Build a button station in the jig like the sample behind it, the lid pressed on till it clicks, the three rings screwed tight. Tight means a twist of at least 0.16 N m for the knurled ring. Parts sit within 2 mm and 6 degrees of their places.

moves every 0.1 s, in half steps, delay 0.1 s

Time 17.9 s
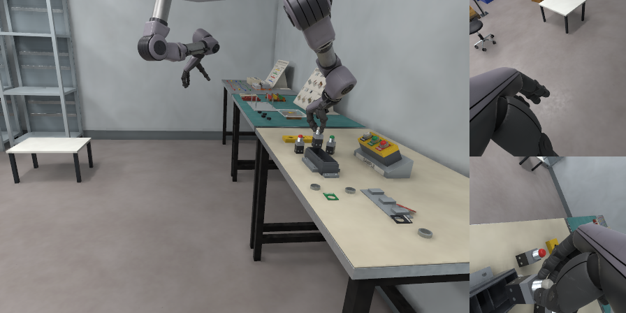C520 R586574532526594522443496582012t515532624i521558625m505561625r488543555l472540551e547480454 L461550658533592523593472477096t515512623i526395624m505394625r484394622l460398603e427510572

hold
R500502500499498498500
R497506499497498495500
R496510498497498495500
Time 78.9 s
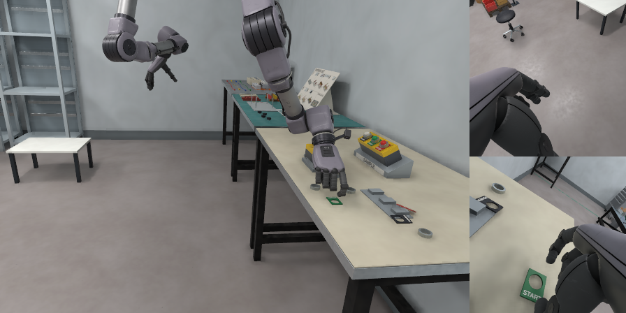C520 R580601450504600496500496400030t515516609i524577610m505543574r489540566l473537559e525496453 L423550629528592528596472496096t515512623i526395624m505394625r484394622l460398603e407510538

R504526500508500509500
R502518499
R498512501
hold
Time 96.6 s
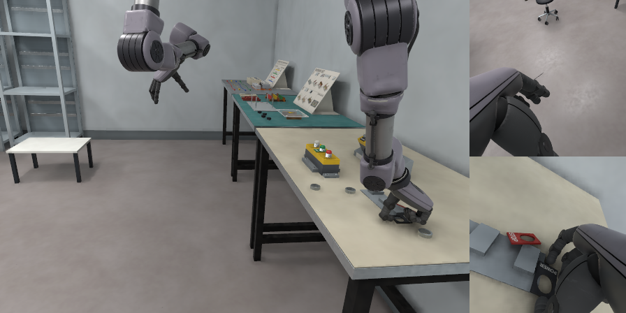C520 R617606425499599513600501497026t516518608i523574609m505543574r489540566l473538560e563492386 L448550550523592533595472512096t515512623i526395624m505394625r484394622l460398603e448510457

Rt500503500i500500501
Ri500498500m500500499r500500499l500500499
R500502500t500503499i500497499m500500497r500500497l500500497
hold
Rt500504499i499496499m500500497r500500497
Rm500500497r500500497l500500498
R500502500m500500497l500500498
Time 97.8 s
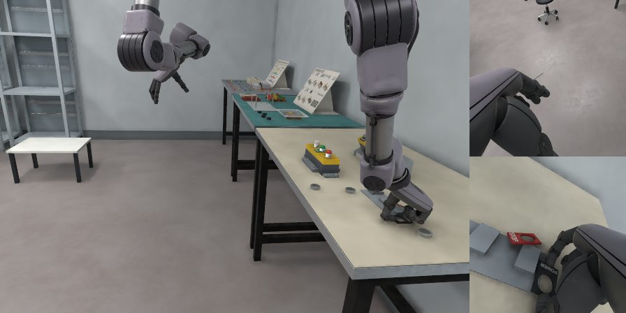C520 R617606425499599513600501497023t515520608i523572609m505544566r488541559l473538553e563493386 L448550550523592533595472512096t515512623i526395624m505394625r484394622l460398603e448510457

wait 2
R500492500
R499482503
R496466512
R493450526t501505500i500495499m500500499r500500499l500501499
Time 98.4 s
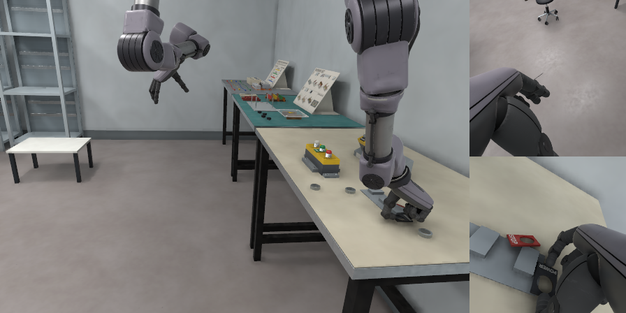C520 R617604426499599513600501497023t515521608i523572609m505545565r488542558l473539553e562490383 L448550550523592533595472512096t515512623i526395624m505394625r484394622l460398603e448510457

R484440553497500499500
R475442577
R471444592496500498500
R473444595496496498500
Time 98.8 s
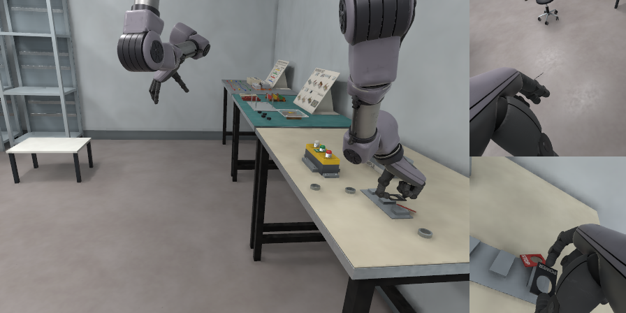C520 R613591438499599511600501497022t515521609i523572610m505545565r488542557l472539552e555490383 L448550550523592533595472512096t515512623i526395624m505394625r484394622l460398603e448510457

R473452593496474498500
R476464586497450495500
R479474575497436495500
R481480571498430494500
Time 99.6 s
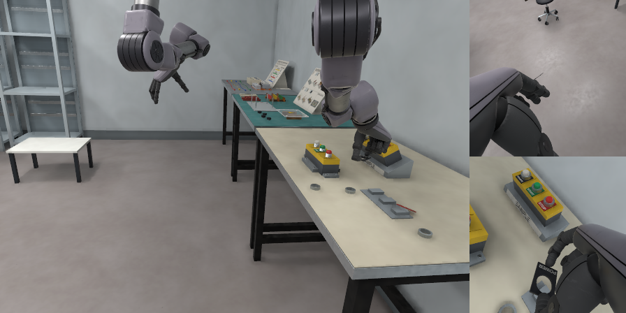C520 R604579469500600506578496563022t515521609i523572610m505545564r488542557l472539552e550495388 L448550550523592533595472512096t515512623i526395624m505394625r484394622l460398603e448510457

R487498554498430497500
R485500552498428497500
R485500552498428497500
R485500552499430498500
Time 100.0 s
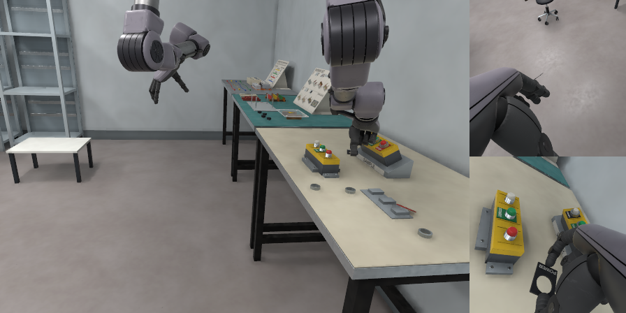C520 R600579482501600505531495595022t515521609i523572610m505545564r488542557l472539552e559499393 L448550550523592533595472512096t515512623i526395624m505394625r484394622l460398603e448510457

R485500552499428498500
R486502549499430498500
R486504549497428499500
R487504551497428499500
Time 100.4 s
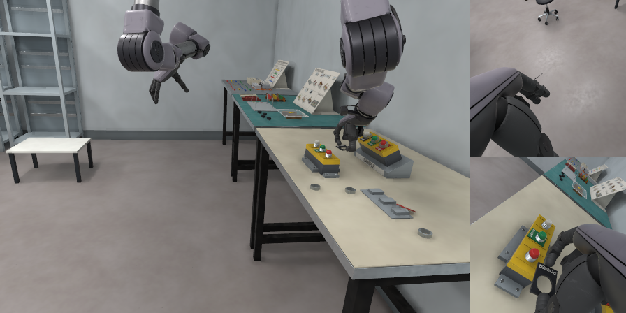C520 R596579493501600504480496598022t515521609i523572610m505545564r488542557l472539552e570504402 L448550550523592533595472512096t515512623i526395624m505394625r484394622l460398603e448510457

R488504552497428499500
R487506554494428499500
R485506555494430499500
R484506557496430500500
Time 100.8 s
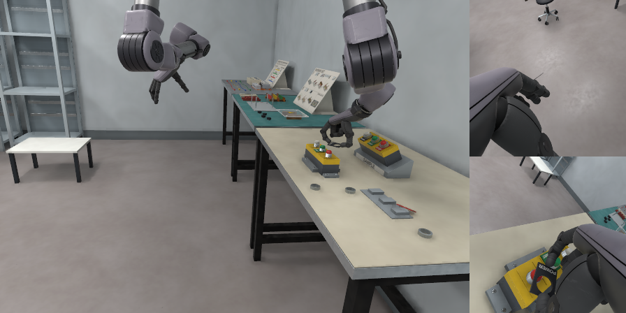C520 R594580503501600503438498578022t515521609i523572610m505545564r488542557l472539552e574510416 L448550550523592533595472512096t515512623i526395624m505394625r484394622l460398603e448510457

R485510559496430500500
R484510565494430499500
R482512568494434499500
R480512569494438499500
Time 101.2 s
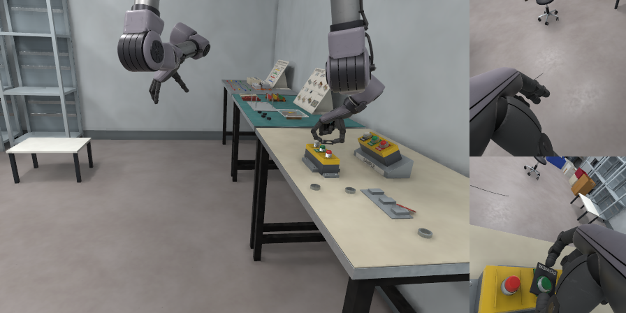C520 R590582516501600502407500537022t515521609i523572610m505545564r488542557l472539552e572515443 L448550550523592533595472512096t515512623i526395624m505394625r484394622l460398603e448510457

R481510564494452499500
R483510556494468499500
R486508542497484499500
R490506530
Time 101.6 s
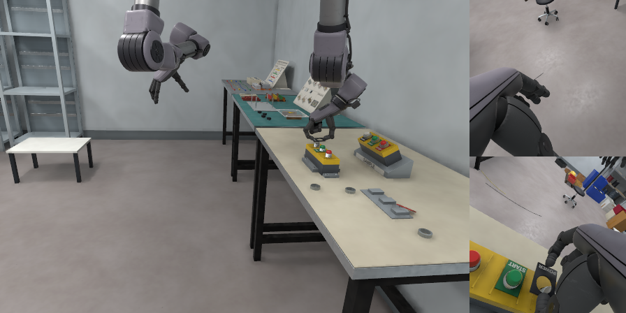C520 R586584529501600499400501502022t515521609i523572610m505545564r488542557l472539552e569512469 L448550550523592533595472512096t515512623i526395624m505394625r484394622l460398603e448510457

R495504515
hold
hold
hold
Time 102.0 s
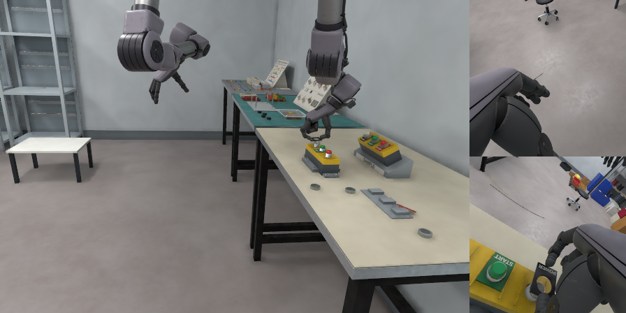C520 R584585534501600499400501499022t515521609i523572610m505545564r488542557l472539552e569511474 L448550550523592533595472512096t515512623i526395624m505394625r484394622l460398603e448510457

hold
R502500499497500499500
R504504500494500502500
R506506501489502502500
R506508501491502501500
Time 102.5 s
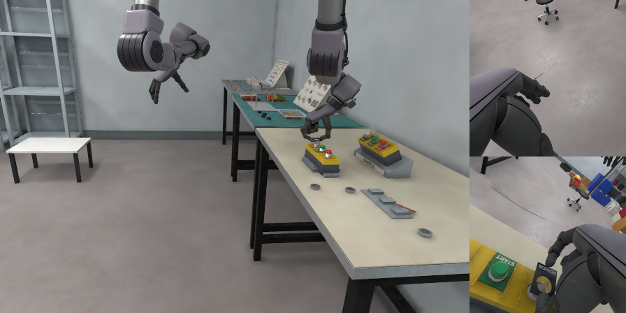C520 R585585533500600496400500499022t515521609i523572610m505545564r488542557l472539552e569510476 L448550550523592533595472512096t515512623i526395624m505394625r484394622l460398603e448510457

R500510500496500500500
R499510498498500501500
R500510500498500501500
R503512501
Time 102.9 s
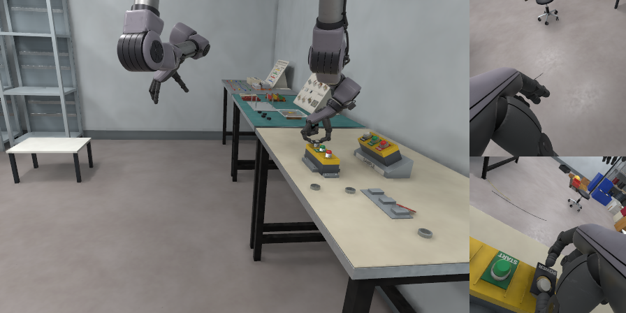C520 R585587533500600492400500500022t515521609i523572610m505545564r488542557l472539552e571509479 L448550550523592533595472512096t515512623i526395624m505394625r484394622l460398603e448510457

R500512500
R500512500
R500512500
R500512500
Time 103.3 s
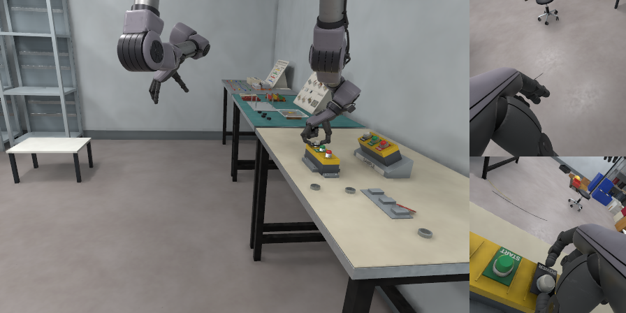C520 R585590533499600492400499500022t515521609i523572610m505545564r488542557l472539552e572507481 L448550550523592533595472512096t515512623i526395624m505394625r484394622l460398603e448510457

R500510500
R500508500
R500500500
hold
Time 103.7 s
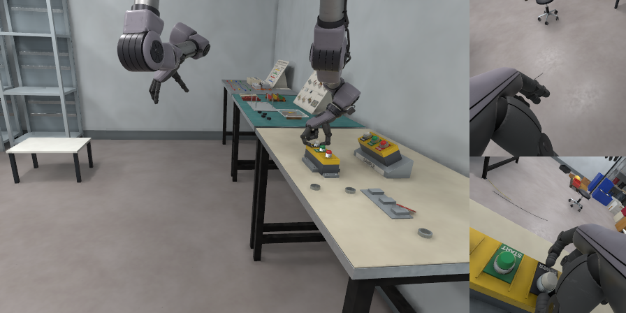C520 R585592533499600492400499500022t515521609i523572609m505545564r488542557l472539552e572507482 L448550550523592533595472512096t515512623i526395624m505394625r484394622l460398603e448510457

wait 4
Rt501504499i500496499
Rt500502499i500498499
Rt500499500i500500501
Ri500501500
Rt500499500
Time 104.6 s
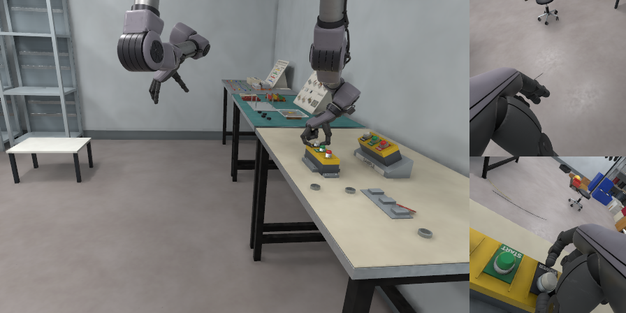C520 R585591533499600492400499500023t515520609i523572610m505545564r488542557l472539552e572507482 L448550550523592533595472512096t515512623i526395624m505394625r484394622l460398603e448510457

Rt500498500i500502500
Rt500498500i500502500
Rt500496500i500504500m500499502r500499502l500499502
Rm500499505r500499505l500499504
Rm500500506r500499506l500499505
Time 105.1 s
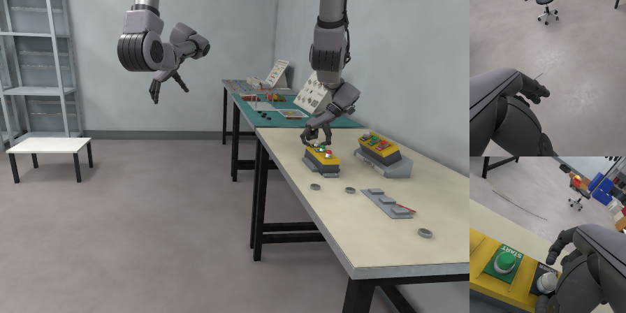C520 R585591533499600492400499500028t515517609i524576610m505544567r488541559l473539554e572507482 L448550550523592533595472512096t515512623i526395624m505394625r484394622l460398603e448510457

Rm500500506r500499506l500499504
Rm500500505l500499503
hold
Rr500500501
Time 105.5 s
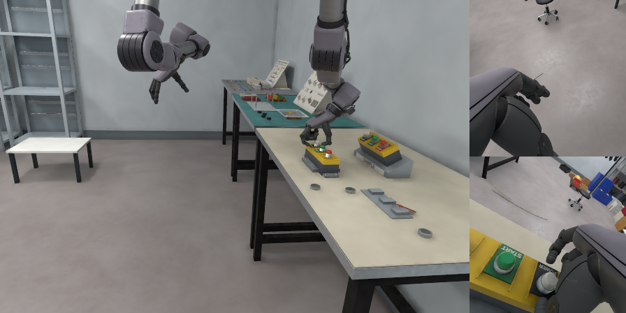C520 R585591533499600492400499500029t515516609i524577610m505544573r489540565l473538558e572507482 L448550550523592533595472512096t515512623i526395624m505394625r484394622l460398603e448510457

Rm500500501l500500501
R500490500
R502478499
R506468487502510499500
R515464467506524498500
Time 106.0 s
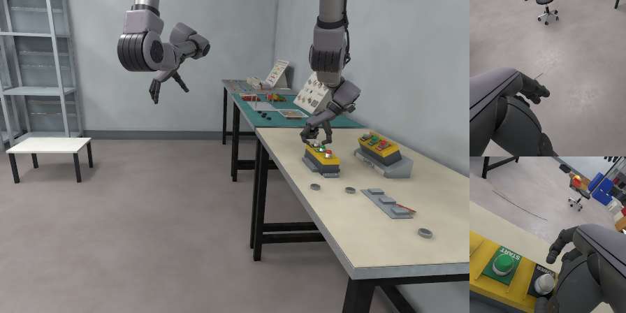C520 R585589533500600492400500500029t515516609i524577610m505543574r489540566l473537559e572508480 L448550550523592533595472512096t515512623i526395624m505394625r484394622l460398603e448510457

R522470446509538499500
R529480434511552498500
R529488434511562498500
R525490435512566500500
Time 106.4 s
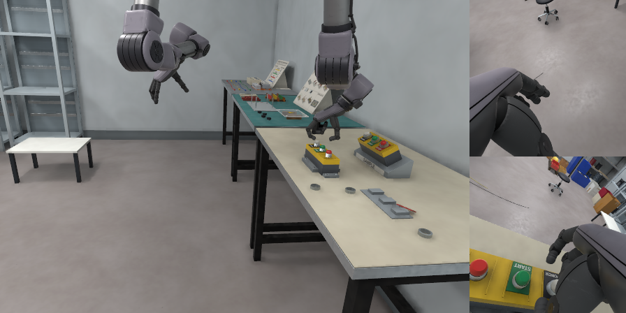C520 R591582522501600499405501532029t515516609i524577610m505543574r489540566l473537559e573515450 L448550550523592533595472512096t515512623i526395624m505394625r484394622l460398603e447510457

R524490440512568500500
R523492443509568499500
R523494447507568500500
R522496448507568500500
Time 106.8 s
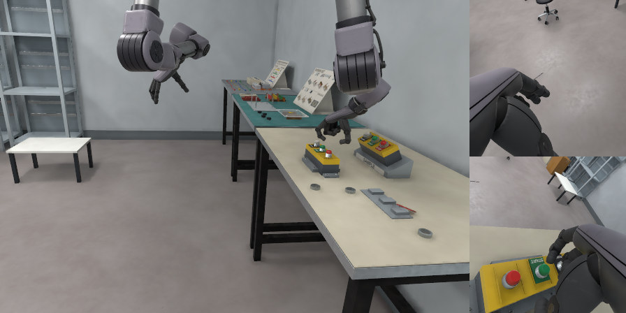C520 R595581511502600504427499568029t515516609i524577610m505543574r489540566l473537559e575513428 L448550550523592533595472512096t515512623i526395624m505394625r484394622l460398603e447510457

R523496450506568501500
R521498454504568502500
R522498456503568501500
R521498454501568502500
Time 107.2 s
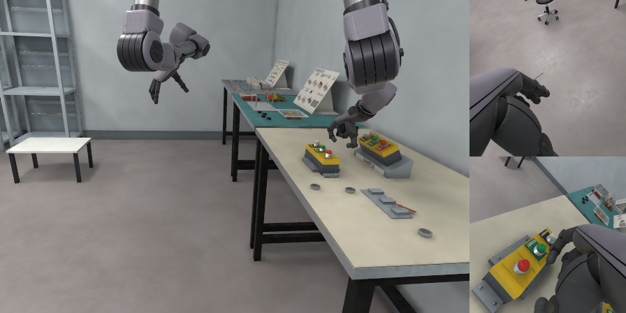C520 R601579500504600506475495597029t515516609i524577610m505543574r489540566l473537559e570506406 L448550550523592533595472512096t515512623i526395624m505394625r484394622l460398603e448510457

R521500454501568502500
R520502457501568502500
R518502458500570500500
R518502458500568500500
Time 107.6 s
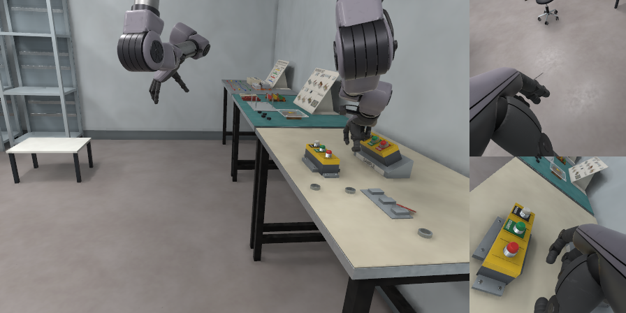C520 R605579491504600504519495598029t515516609i524577610m505543574r489540566l473537559e563503399 L448550550523592533595472512096t515512623i526395624m505394625r484394622l460398603e448510457

R519502459498566501500
R520502457497568499500
R518504458499568498500
R518506458499568498500
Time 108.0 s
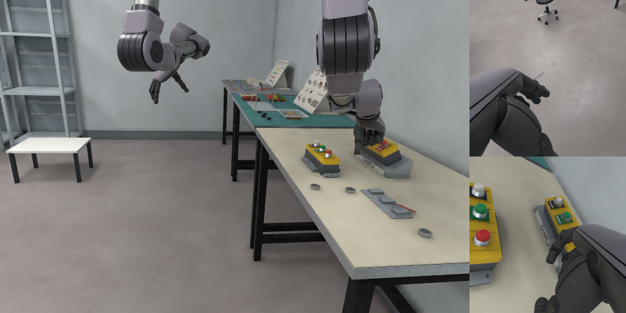C520 R609579482504600501563497578029t515516609i524577610m505543574r489540566l473537559e554502397 L448550550523592533595472512096t515512623i526395624m505394625r484394622l460398603e448510457

R520508457497568499500
R521508458496568498500
R520510457494568499500
R522512456494568502500
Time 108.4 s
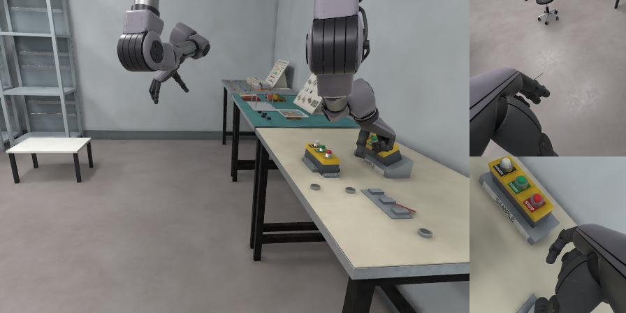C520 R613581472504600498595497532029t515516609i524577610m505543574r489540566l473537559e550503400 L448550550523592533595472512096t515512623i526395624m505394625r484394622l460398603e448510457

R524514456492568503500
R524514456489566502500
R523516454486566504500
R523518454485566507500
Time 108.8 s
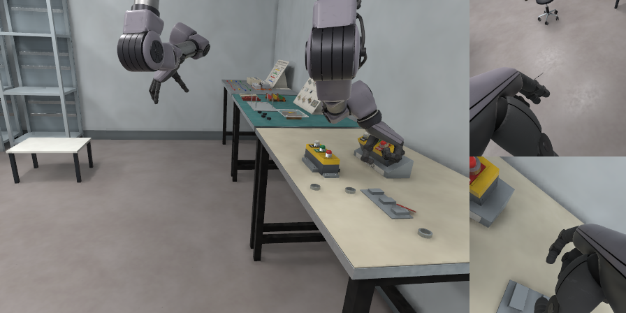C520 R618583462499600492599500483029t515516609i524577610m505543574r489540566l473537559e554507406 L448550550523592533595472512096t515512623i526395624m505394625r484394622l460398603e448510457

R525522453484566508500
R527524452480564510500
R527526450477562512500
R530528450474558514500
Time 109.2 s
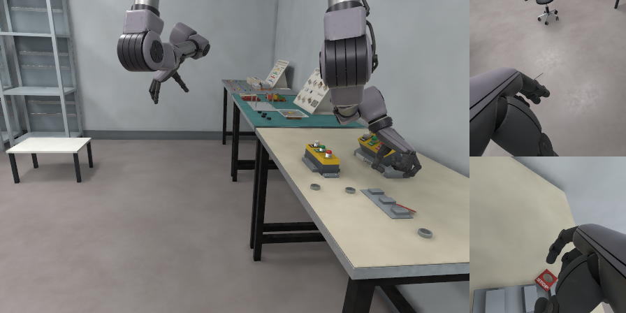C520 R623588452486598484580501440029t515516609i524577610m505543574r489540566l473537559e566510414 L448550550523592533595472512096t515512623i526395624m505394625r484394622l460398603e448510457

R528526454475550516500
R523522462478538514500
R517518468483528511500
R512510478489518509500
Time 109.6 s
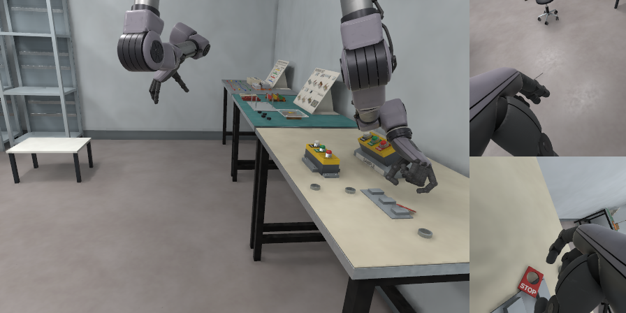C520 R627593442470592476556496417029t515516609i524577610m505543574r489540566l473537559e578511423 L448550550523592533595472512096t515512623i526395624m505394625r484394622l460398603e448510457

R506504487494510506500
R502502496
hold
hold
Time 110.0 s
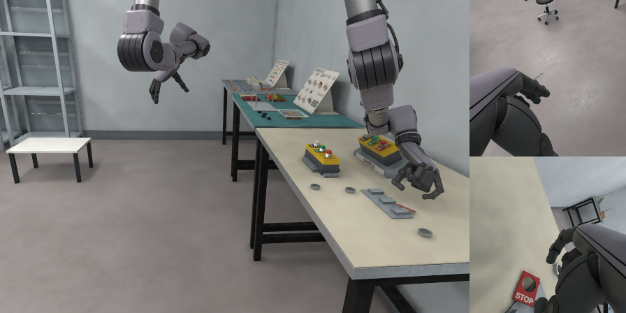C520 R628594440465590475550495414029t515516609i524577610m505543574r489540566l473537559e580511425 L448550550523592533595472512096t515512623i526395624m505394625r484394622l460398603e448510457

R499502498
R495510496
R491518494
R490526492497498499500
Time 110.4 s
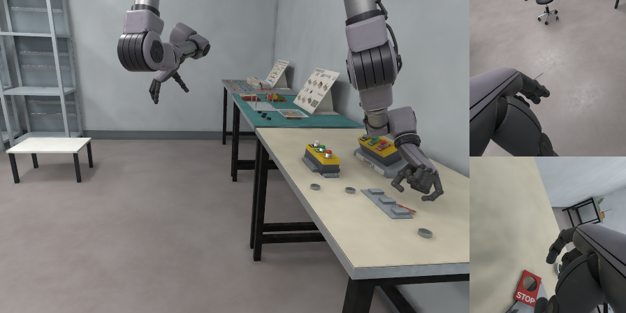C520 R628596439465590474551495414029t515516609i524577610m505543574r489540566l473537559e580511425 L448550550523592533595472512096t515512623i526395624m505394625r484394622l460398603e448510457

R489530490
R490526492
R491520494
R492516495
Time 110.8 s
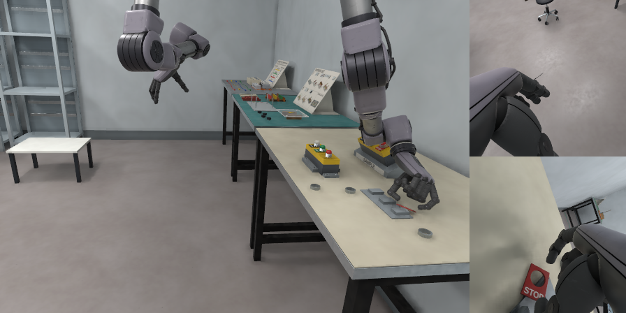C520 R626601438466590473551494414029t515516609i524577610m505543574r489540566l473537559e578512428 L448550550523592533595472512096t515512623i526395624m505394625r484394622l460398603e448510457

R495514496
hold
hold
R497502499500500500500
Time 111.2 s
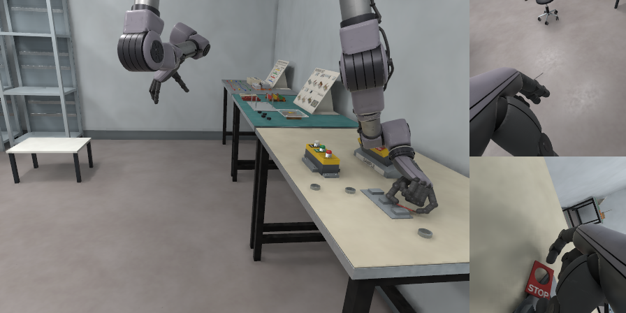C520 R625603437466590473551494414029t514516608i524577610m505543574r489540566l473537559e577513429 L448550550523592533595472512096t515512623i526395624m505394625r484394622l460398603e448510457

Rt502500500
Rt502501500i500498500
Rt501504500i499495500
hold
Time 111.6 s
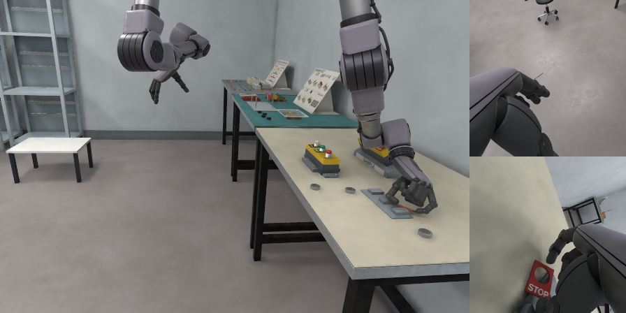C520 R625603437466590474551495414027t515517608i523575610m505543574r489540566l473537559e577513428 L448550550523592533595472512096t515512623i526395624m505394625r484394622l460398603e448510457

Rt501506501i500495500
R500502500i500495500
Rt501501500i500498499
Rt502503499i500496498m500500497r500500498l500500498
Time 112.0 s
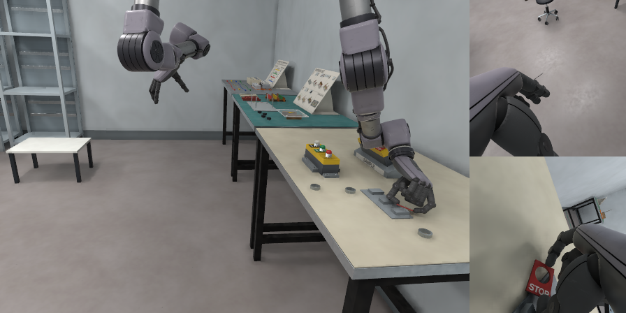C520 R625603437466590474551495414023t514520609i523572610m505543574r489540566l473537559e577513429 L448550550523592533595472512096t515512623i526395624m505394625r484394622l460398603e448510457

Rr500500497
Rt502505499i500496499m500500497l500500497
Rm500500497r500500497
Rm500500497r500500497l500500498
Rm500500497l500500498
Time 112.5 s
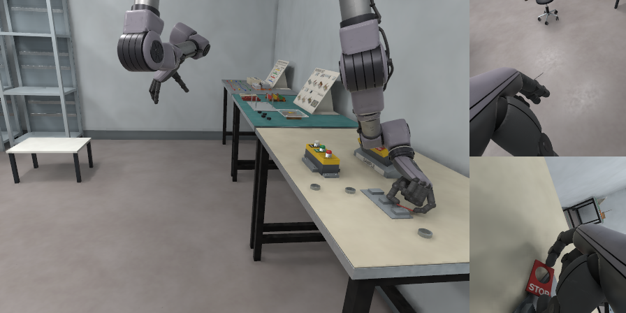C520 R625603437466590473551494414023t515520608i523571609m505544571r489540563l473538557e577513429 L448550550523592533595472512096t515512623i526395624m505394625r484394622l460398603e448510457

Rm500500497r500501497l500500498
hold
Rm500501498l500501498
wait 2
R503496501
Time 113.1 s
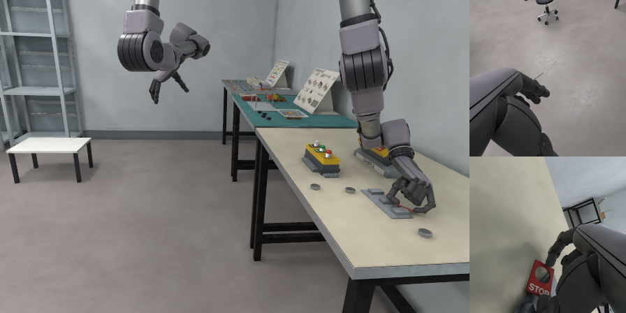C520 R625603437466590473551494414023t515520608i523572609m505545566r488541559l473538553e577513429 L448550550523592533595472512096t515512623i526395624m505394625r484394622l460398603e448510457

R504490502
R504480502t501504499m500500499r500501499l500501500
R504472502t500502500i500497500m500499500r500501500
R500458504502498499500m500499501r500500501l500500501
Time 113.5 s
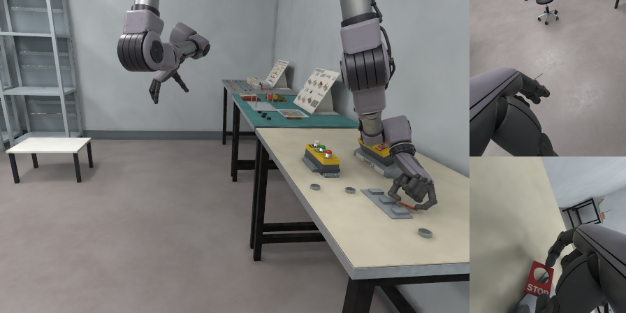C520 R626599438466590473551494414023t515520608i523571610m505544565r488542558l473539553e578512426 L448550550523592533595472512096t515512623i526395624m505394625r484394622l460398603e448510457

R498448511505494497500
R490452518510486494500i500498499m500500502r500500502
R487462527515478490500
R481472533516474488500t500505499i500496499
